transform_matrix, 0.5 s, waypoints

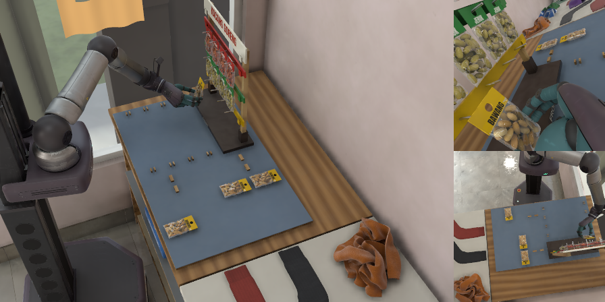R 561 414 88, 88 18 -43, 20 -98 0, 46, tips 15 15 124, 24 76 126, 6 76 125, -10 42 57, -22 41 52. Base. Camera 360 -1272 1501, 14 69 -72, 98 -18 1
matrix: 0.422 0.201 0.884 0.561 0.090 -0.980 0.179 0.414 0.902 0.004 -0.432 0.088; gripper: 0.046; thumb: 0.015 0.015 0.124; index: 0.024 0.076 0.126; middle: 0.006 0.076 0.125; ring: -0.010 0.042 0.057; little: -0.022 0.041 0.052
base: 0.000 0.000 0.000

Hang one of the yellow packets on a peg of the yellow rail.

matrix: 0.384 0.207 0.900 0.565 0.079 -0.978 0.191 0.427 0.920 -0.002 -0.392 0.089; gripper: 0.031; thumb: 0.017 0.023 0.123; index: 0.024 0.072 0.125; middle: 0.006 0.072 0.125; little: -0.021 0.040 0.053
